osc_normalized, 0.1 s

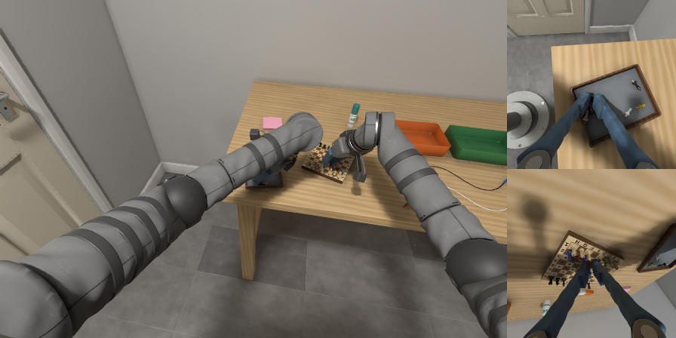R 751 -90 39, 41 29 -86, -45 89 9, 4. L 650 122 21, 11 45 -88, 97 -24 0, 7. Camera 99 17 629, 68 15 -71, 21 -98 0

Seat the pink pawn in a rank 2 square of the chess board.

[-0.001, 0.000, -0.006, 0.000, 0.000, 0.000, 0.93, -0.002, -0.001, 0.028, 0.000, 0.000, 0.000, 0.87]
